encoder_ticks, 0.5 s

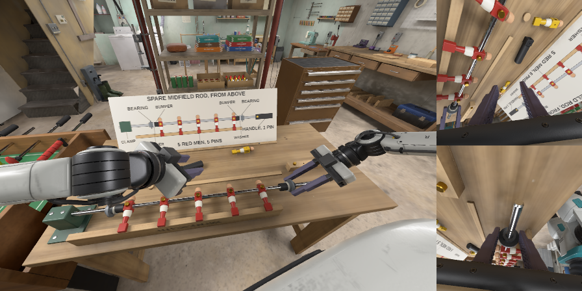R joints 25 104 -61 103 -28 55 70, 321 -386 899, 17 68 -71, -97 24 -1, 44. L joints 95 28 -97 124 -129 57 -138, 449 -66 1015, 49 -52 -70, 85 45 26, 50. Torso joints 382. Base. Head -22 42. Camera 148 -31 1358, 69 -28 -67, -37 -93 0
2336,3228,1351,3219,1725,2674,2847,44,3131,2363,942,3456,582,2694,480,50,382,0,0,2048,1798,2525

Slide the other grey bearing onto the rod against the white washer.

2320,3206,1397,3295,1669,2607,2941,34,3131,2363,942,3456,582,2694,480,50,382,0,0,2048,1800,2525
